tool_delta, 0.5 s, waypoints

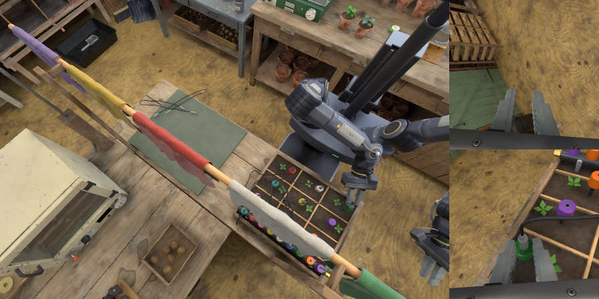R 463 877 119, -8 65 -75, -99 -1 10, 20. L 565 748 -115, -11 62 -78, 3 78 62, 19. Base. Camera 1018, -5 92 38, 100 5 0

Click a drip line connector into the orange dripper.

R536543390491526485500 L500500499 B500500500
